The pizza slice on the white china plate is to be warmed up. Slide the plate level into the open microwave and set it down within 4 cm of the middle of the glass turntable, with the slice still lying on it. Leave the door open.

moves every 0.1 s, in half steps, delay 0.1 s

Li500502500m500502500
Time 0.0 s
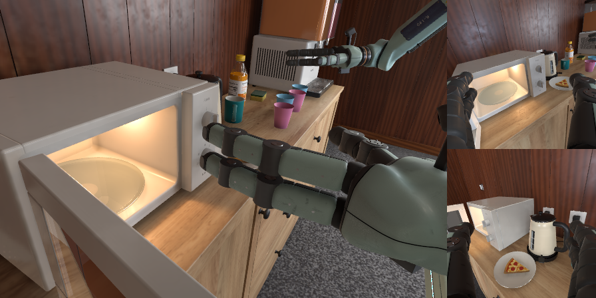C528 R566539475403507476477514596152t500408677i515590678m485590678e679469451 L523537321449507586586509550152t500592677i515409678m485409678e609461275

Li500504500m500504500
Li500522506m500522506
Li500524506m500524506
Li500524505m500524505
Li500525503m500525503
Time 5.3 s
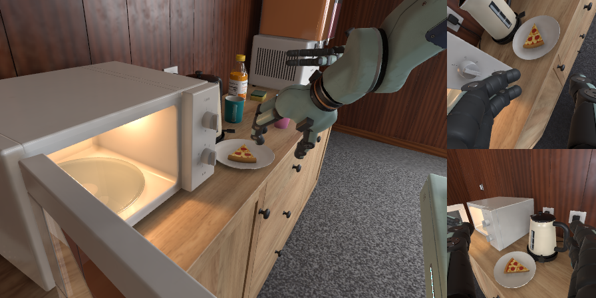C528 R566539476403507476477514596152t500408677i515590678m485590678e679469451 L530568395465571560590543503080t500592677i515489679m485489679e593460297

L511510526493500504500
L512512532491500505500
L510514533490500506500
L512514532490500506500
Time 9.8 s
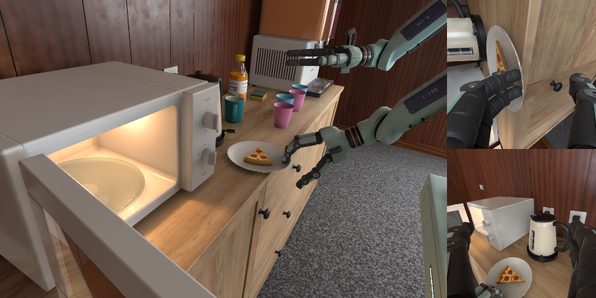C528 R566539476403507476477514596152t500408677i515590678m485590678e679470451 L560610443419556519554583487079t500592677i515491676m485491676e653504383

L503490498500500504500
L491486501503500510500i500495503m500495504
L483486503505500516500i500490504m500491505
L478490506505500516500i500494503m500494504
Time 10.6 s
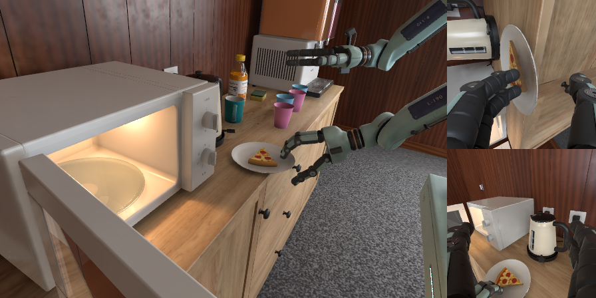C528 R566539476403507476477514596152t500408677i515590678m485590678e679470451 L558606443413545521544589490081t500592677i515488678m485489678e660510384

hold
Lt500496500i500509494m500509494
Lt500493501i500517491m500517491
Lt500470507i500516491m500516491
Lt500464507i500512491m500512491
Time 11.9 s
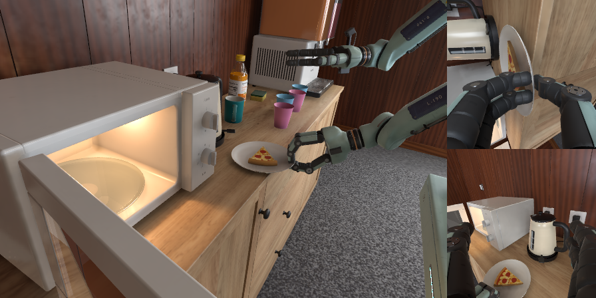C528 R566539476403507476477514596152t500408677i515590678m485590678e679470451 L558606443414546521545589489000t500527680i515507660m485508660e659510384

Lt500466483m500509493
hold
hold
hold
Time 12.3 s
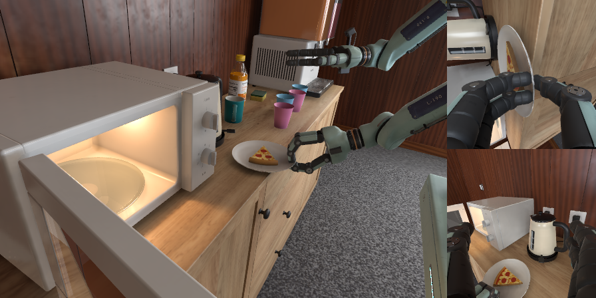C528 R566539476403507476477514596152t500408677i515590678m485590678e679470451 L558606443414546521545589489000t500526679i515507659m485507659e659510384

L502496499
L502494499
hold
hold
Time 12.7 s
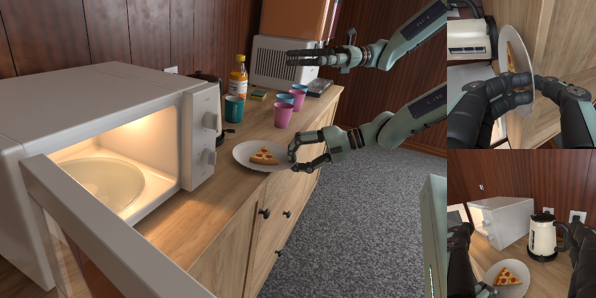C528 R566539476403507476477514596152t500408677i515590678m485590678e679470451 L558606443414546521545589489000t500527679i515507659m485507658e659510383

hold
hold
hold
L500494500500500504500
L502490499501500506500
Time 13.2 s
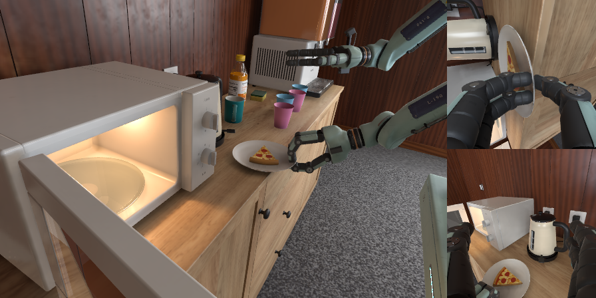C528 R566539476403507476477514596152t500408677i515590678m485590678e679470451 L558606443414546521545589489000t500527679i515507659m485507658e659509383

L503480498502500508500
L503470498502500508500e522500490
L504458500501500506500e514486485
L506456499500500504500
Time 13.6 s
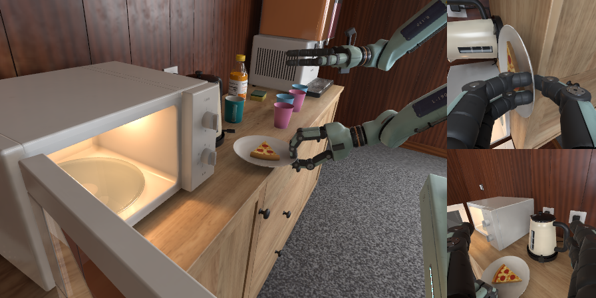C528 R566539476403507476477514596152t500408677i515590678m485590678e679470451 L558601443412543521541591490000t500527679i515507659m485507658e662509382

L503462498500500504500
L503474498
L502486499
hold
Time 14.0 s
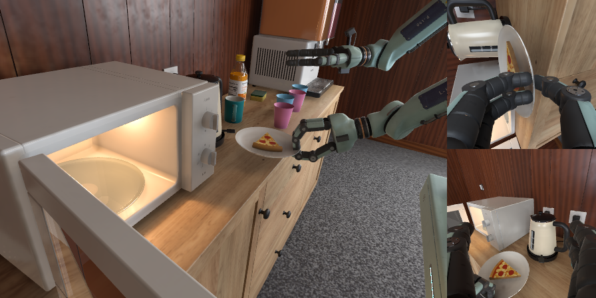C528 R566539476403507476477514596152t500408677i515590678m485590678e679469451 L559595443412541521540591490000t500527679i515507659m485507658e662504379

L500498500
hold
hold
hold
hold
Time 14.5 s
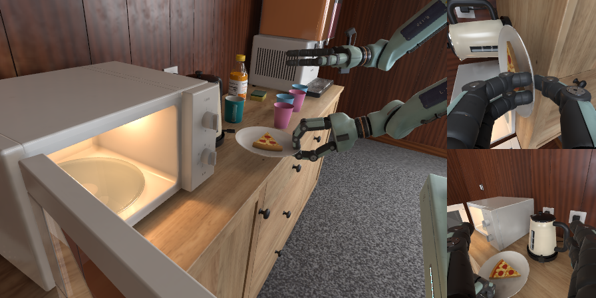C528 R566539476403507476477514596152t500408677i515590678m485590678e679469451 L559594443411541521540591490000t500527679i515507659m485507658e662504379

L500500500
hold
hold
hold
L499496491501498502500
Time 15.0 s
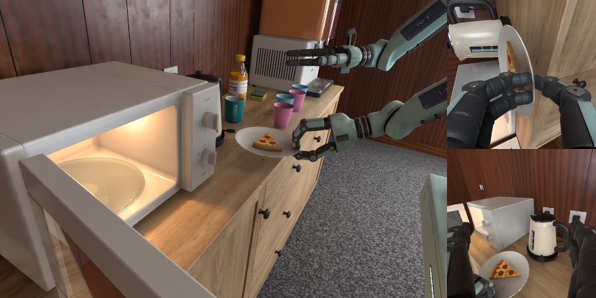C528 R566539476403507476477514596152t500408677i515590678m485590678e679469451 L559595443411541521540591490000t500527679i515507659m485507658e662504379

L499492478500496500500
L496486461499496498500
L494480443499494498500
L490476424501490497500e504462467
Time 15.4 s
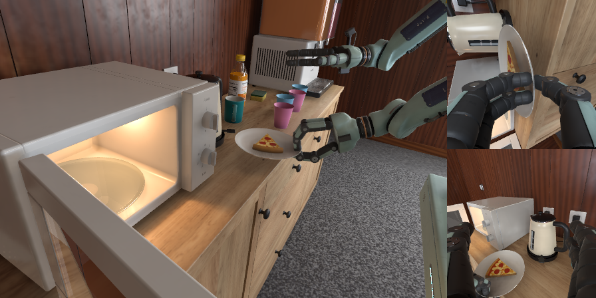C528 R566539476403507476477514596152t500408677i515590678m485590678e679469451 L558593437412543519542590491000t500527679i515507659m485507658e661501377

L488474412501488497500e501456462
L485474402499488498500e485448462
L483476403498488501500e486454464
L480480403499486503500e482460469
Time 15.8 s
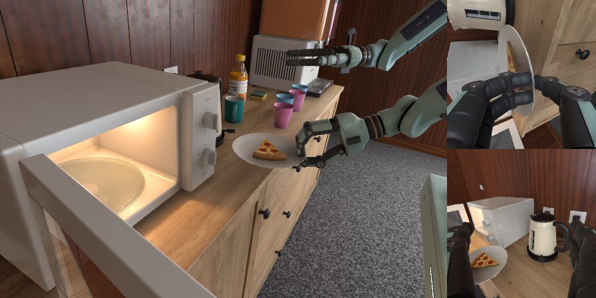C528 R566539476403507476477514596152t500408677i515590678m485590678e679469451 L556588419412546512545589494000t500527679i515507659m485507658e660492369

L477484405499486503500e479466473
L469490404501486502500e483474480
L463494406501486502500e491486489
L458496409499486503500e495494499
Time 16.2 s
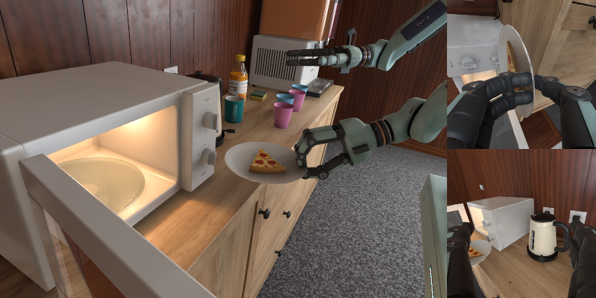C528 R566539475403507476477514596152t500408677i515590678m485590678e679470451 L550586398411546505546589498000t500527679i515507659m485507658e656484363

L451496413499488503500e487498505
L443498418499488503500e476500514
L435498425499490503500e463500520
L427498434499492503500e446498522
